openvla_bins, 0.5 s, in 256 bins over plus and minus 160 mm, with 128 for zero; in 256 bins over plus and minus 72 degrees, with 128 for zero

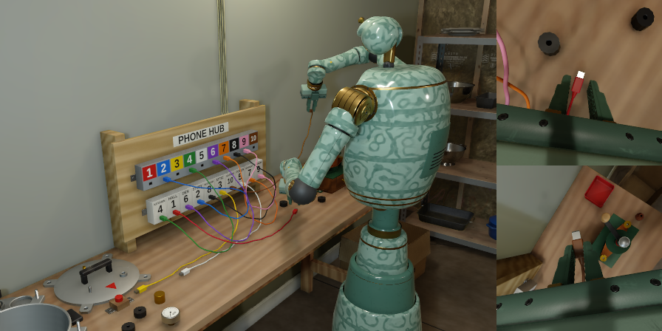R 293 -265 2141, -3 73 68, 100 -4 9, 14. L 197 152 1943, 14 67 73, 97 7 -25, 26. Base. Camera 818, -2 -95 -32

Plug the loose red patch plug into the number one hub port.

128 128 128 128 128 128 0 129 152 135 128 130 129 61 128 128 128
